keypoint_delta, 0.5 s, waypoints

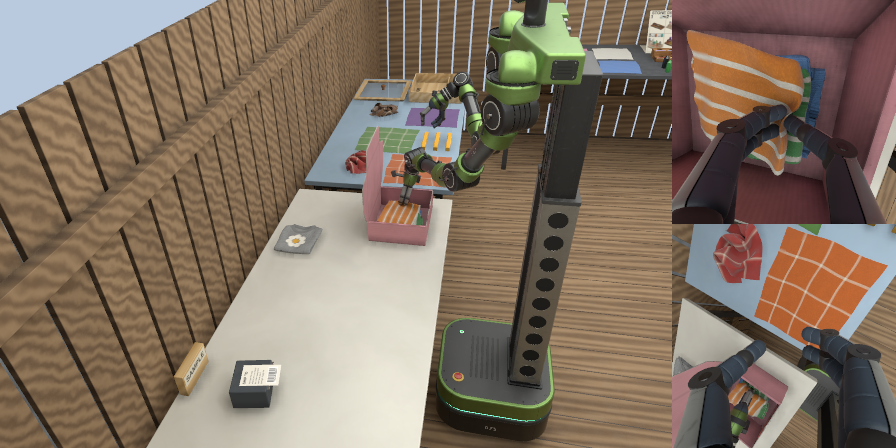R 360 1008 2253, -34 92 17, 91 28 30, 40, tips 0 -29 146, 12 28 146, -12 28 147. L 210 1224 1935, -27 95 -14, 21 20 96, 0, tips 0 8 145, 12 -6 147, -12 -11 144. Base. Camera 1299, -4 56 82, 100 7 0

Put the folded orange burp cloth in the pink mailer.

R500500500504501501496499499t500500500i500500500m500500500 L495503505502500508503501507t500476485i500521489m500513495 B500500500
